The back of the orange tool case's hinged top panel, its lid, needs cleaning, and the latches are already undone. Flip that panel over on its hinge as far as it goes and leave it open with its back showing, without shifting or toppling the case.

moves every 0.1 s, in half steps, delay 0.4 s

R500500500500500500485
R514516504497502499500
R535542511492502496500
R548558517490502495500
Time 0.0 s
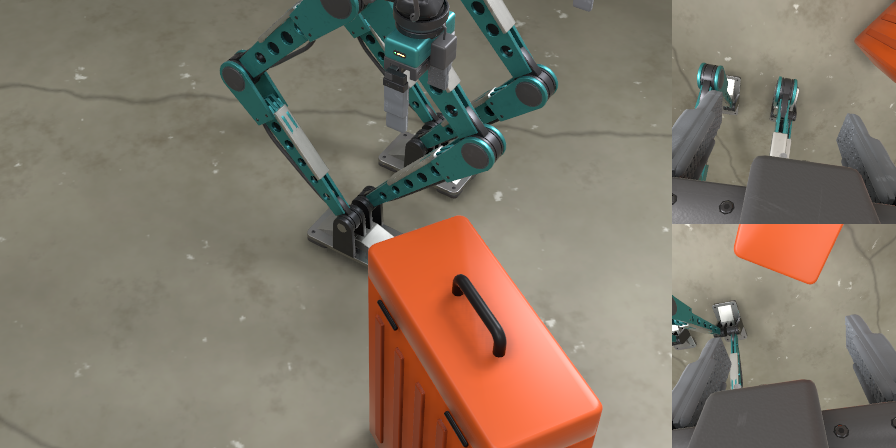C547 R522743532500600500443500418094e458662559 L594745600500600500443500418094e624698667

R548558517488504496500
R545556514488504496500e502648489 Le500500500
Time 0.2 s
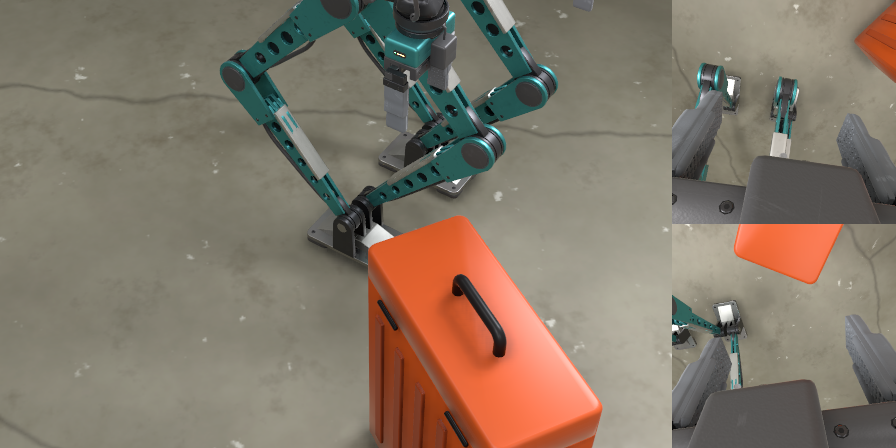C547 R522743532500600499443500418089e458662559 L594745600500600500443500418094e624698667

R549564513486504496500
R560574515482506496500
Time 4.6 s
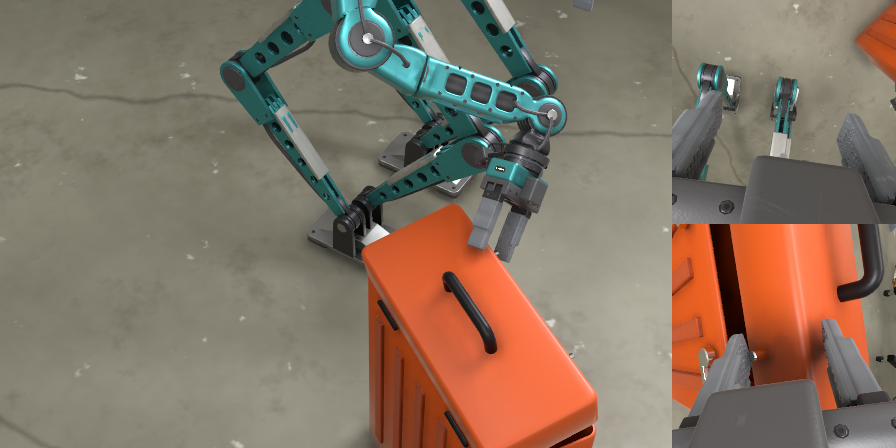C547 R549804520464561430437428471059e503743569 L594745600500600500443500418094e624698667

R461464479514502468500
R456466477514502468500e417426480
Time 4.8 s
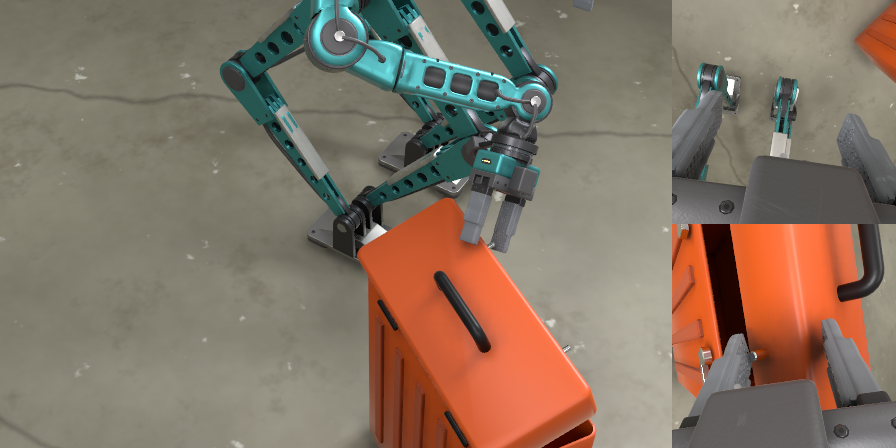C547 R546798519472569434428439467058e494740566 L594745600500600500443500418094e624698667

R454470476512502468500e420412481
R454476476512502466500
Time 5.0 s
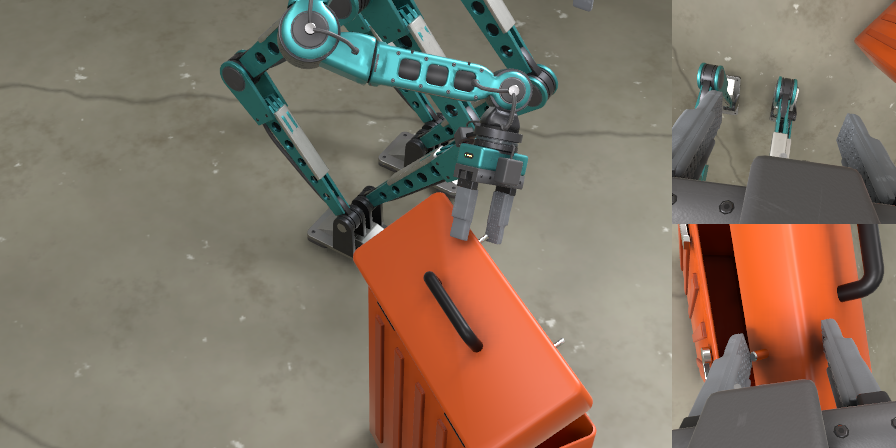C547 R543793517481576437421451464058e485735563 L594745600500600500443500418094e624698667

R451478474514500466500
R449482475514500468500
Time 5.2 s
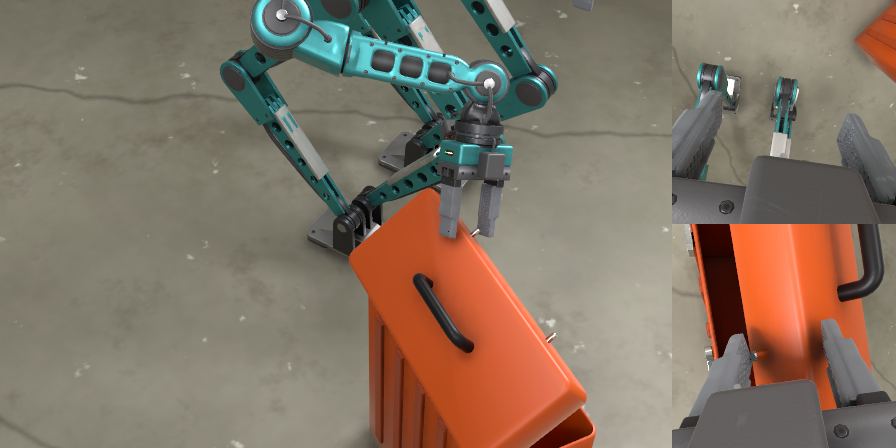C547 R539789516491581442415463462058e476729561 L594745600500600500443500418094e624698667

R451486474514502468500
R452490476516502467500
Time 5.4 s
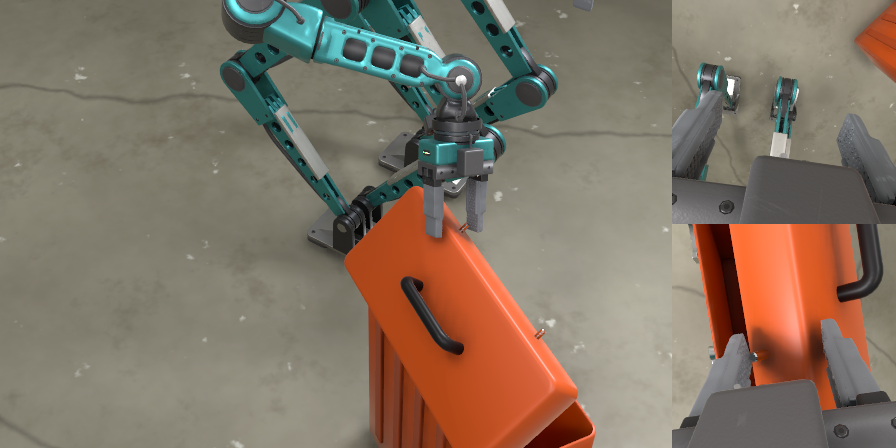C547 R534785514502584446411476461058e467720559 L594745600500600500443500418094e624698667

R449492475516502467500
R447496474516502467500
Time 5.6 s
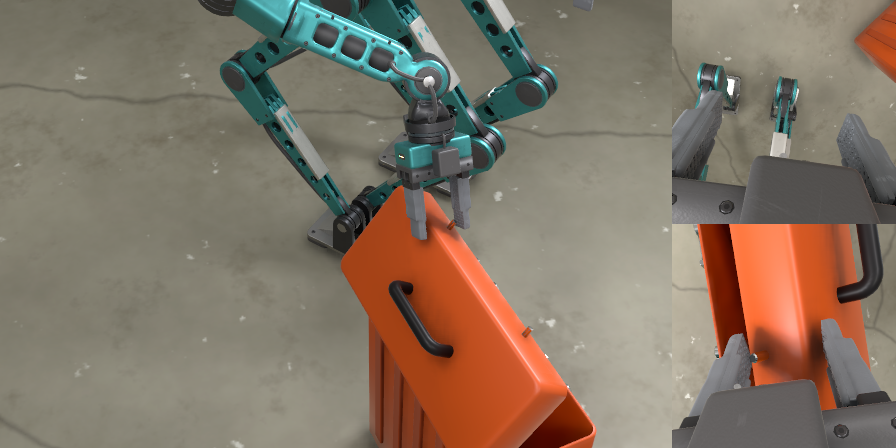C547 R529783511513586451409490459058e460706557 L594745600500600500443500418094e624698667

R447500474514502468500
R449504475512500468500
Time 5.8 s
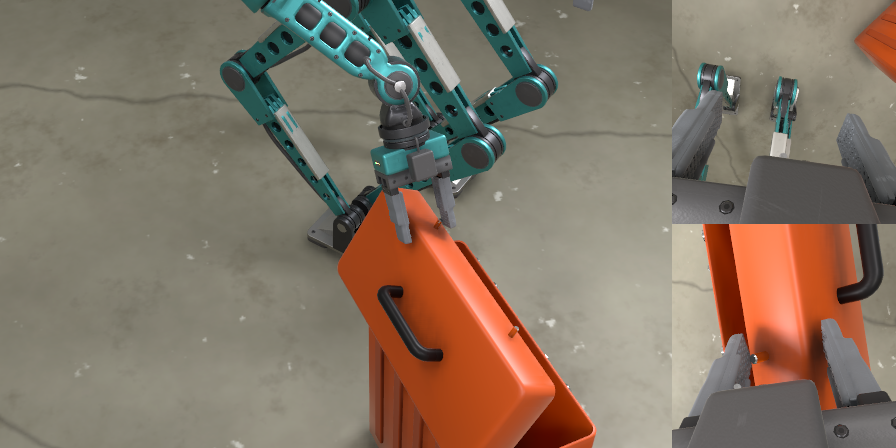C547 R524781509524586456409504459059e459689554 L594745600500600500443500418094e624698667

R454506478513500470500
R462510481512500475500
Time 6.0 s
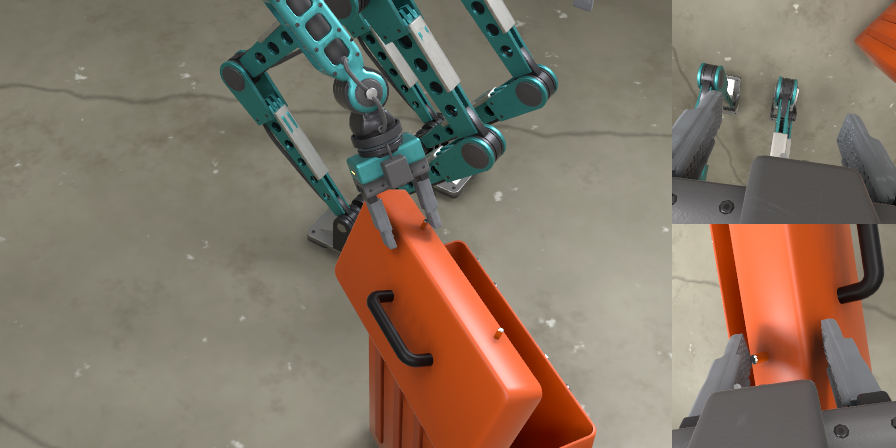C547 R519780507535585461410518460059e463675552 L594745600500600500443500418094e624698667

R467510484509502478521
R474510486508502480500
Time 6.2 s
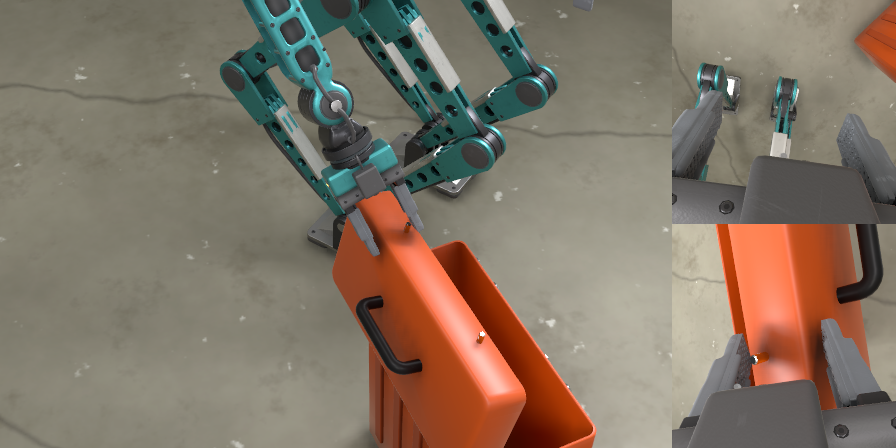C547 R513779504545582466413531462058e461673554 L594745600500600500443500418094e624698667

R480510490506500485500
R485508494505500490500
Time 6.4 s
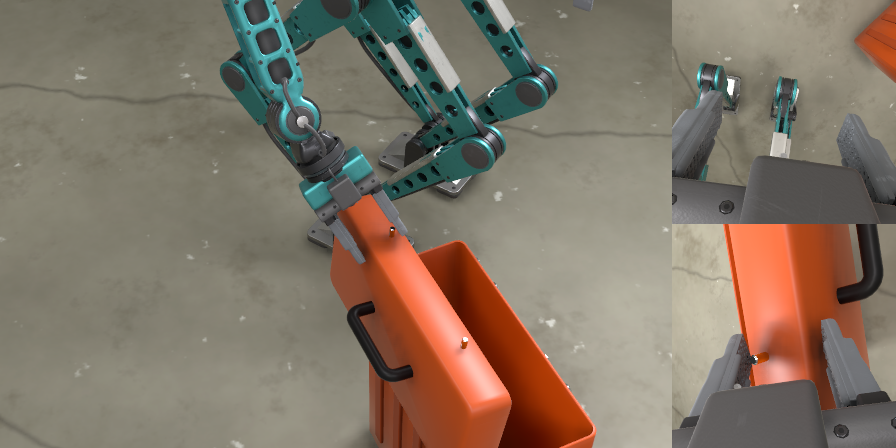C547 R508779502554579470417542463058e460674554 L594745600500600500443500418094e624698667

R488506496504500492500
hold
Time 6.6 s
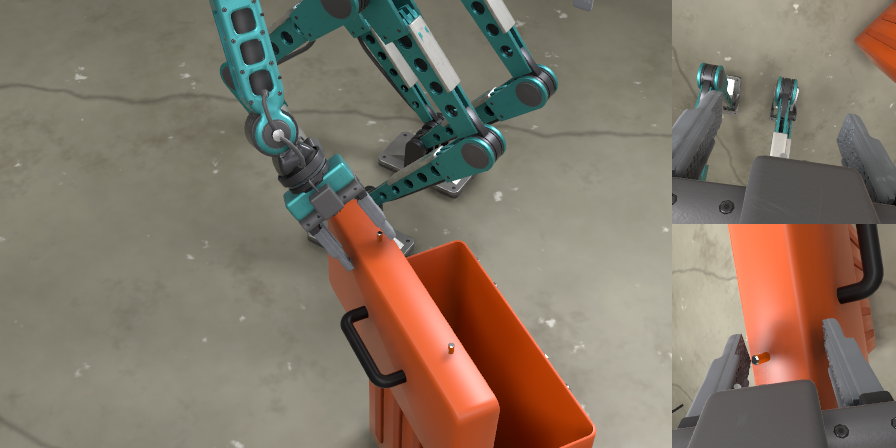C547 R505780500560575472421550465065e459677554 L594745600500600500443500418094e624698667

hold
hold
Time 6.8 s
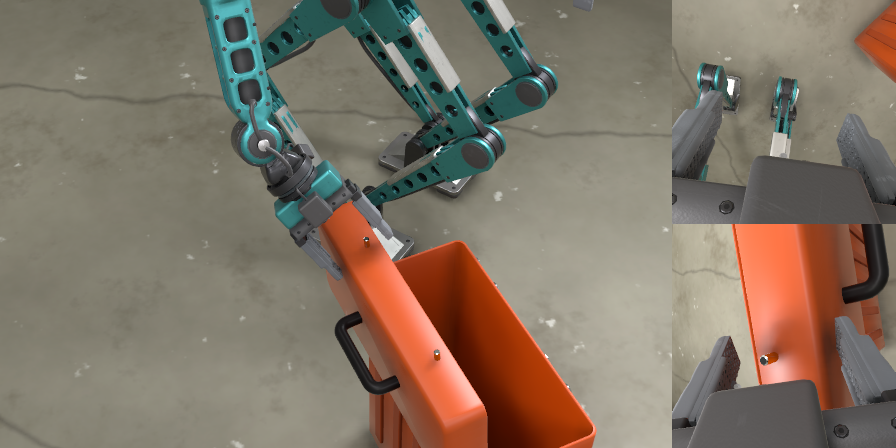C547 R503781500563573474423555466079e459680554 L594745600500600500443500418094e624698667

R487484505
R472466510500500500515
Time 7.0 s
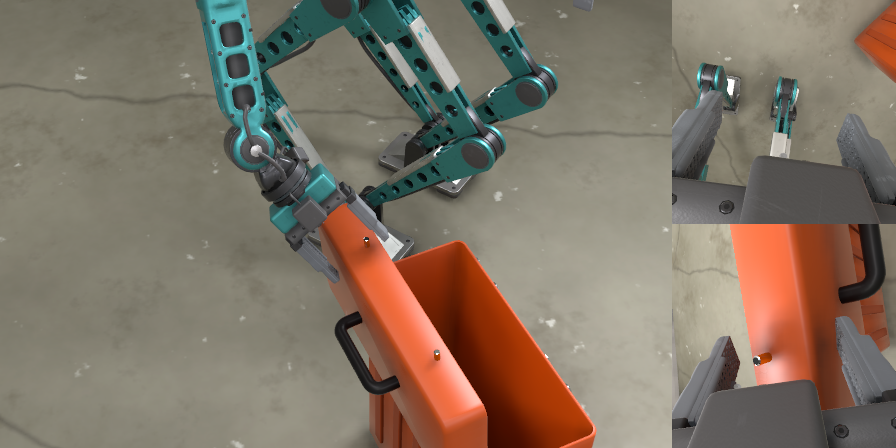C547 R502782499565572475425557467079e459681554 L594745600500600500443500418094e624698667

R462450513
R461442515
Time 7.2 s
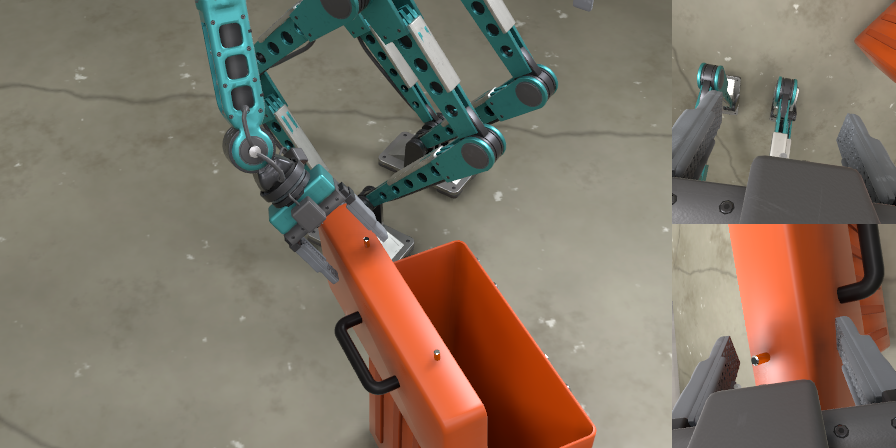C547 R502782499565572475425557467079e459682554 L594745600500600500443500418094e624698667

R463436515
R467436513
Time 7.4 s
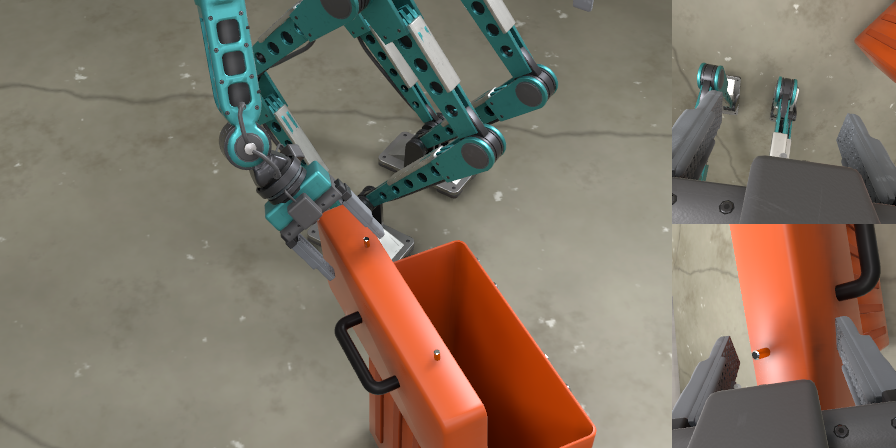C547 R500779500565572475425557467079e459680554 L594745600500600500443500418094e624698667

R472446512
R480458509
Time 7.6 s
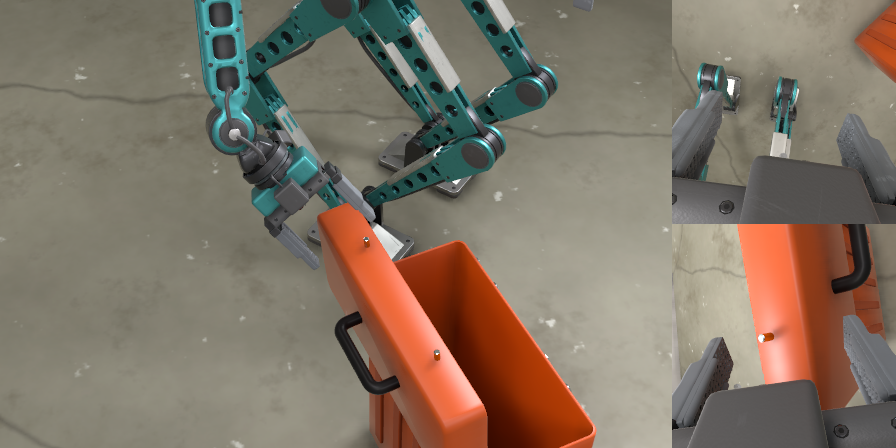C547 R495773501565572475425557467094e459674555 L594745600500600500443500418094e624698667

R491478503
hold
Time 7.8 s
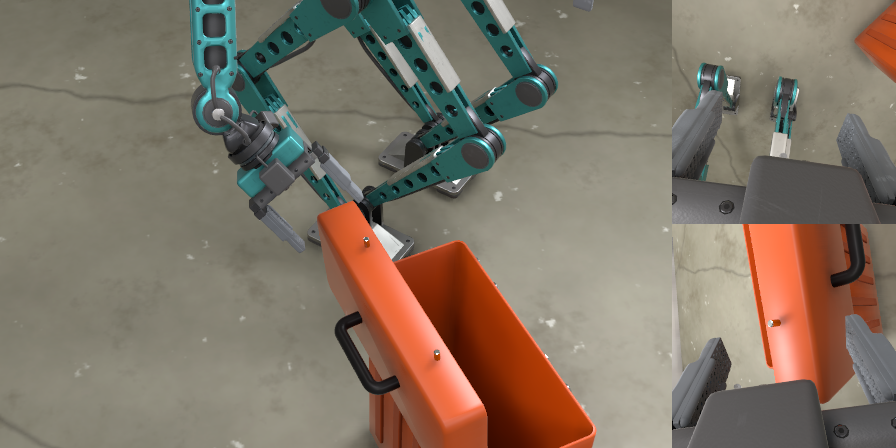C547 R491766503565572474424557467094e460666556 L594745600500600500443500418094e624698667

hold
hold
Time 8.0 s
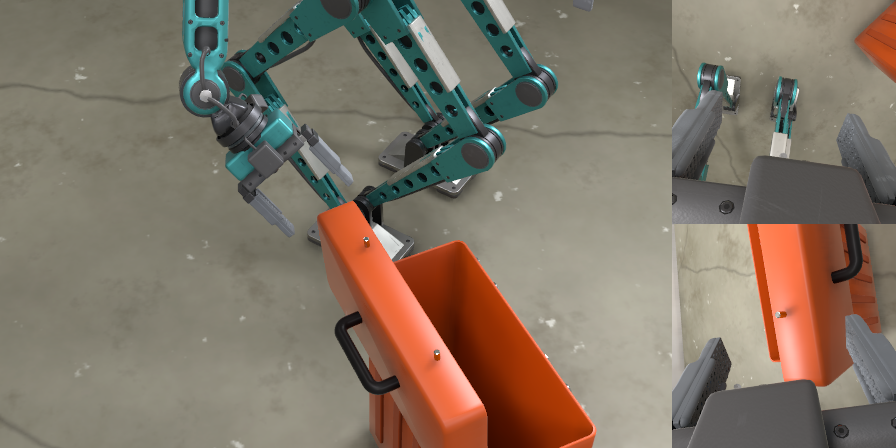C547 R488760504565572474424557467094e461660557 L594745600500600500443500418094e624698667

hold
hold
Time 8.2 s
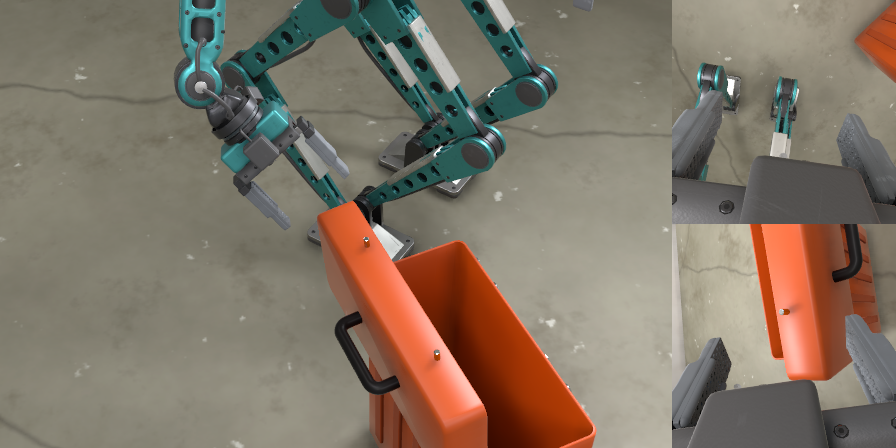C547 R488758504565572475425557467094e462658558 L594745600500600500443500418094e624698667

hold
hold
